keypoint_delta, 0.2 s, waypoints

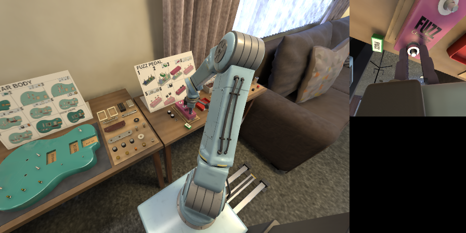R 95 578 578, 0 100 -1, 26 1 97, 18. Camera 1447, 0 73 68, 100 0 0

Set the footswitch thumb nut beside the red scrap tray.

R507500498514500517486500483
